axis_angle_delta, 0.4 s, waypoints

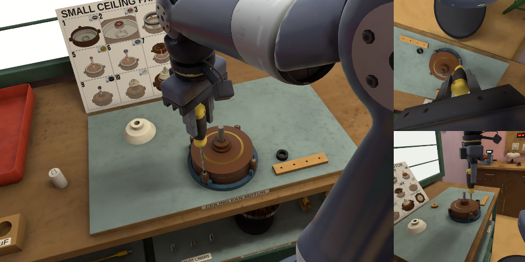R 400 -11 235, 0 -1 -100, -27 96 -1, 33. Base. Camera 22 190 674, 61 -31 -73, -53 -84 -8

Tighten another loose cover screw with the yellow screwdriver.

position: 0.1 0.3 -0.1; rotation: 0.01 -0.01 -1.00 55.2; gripper: 2.4
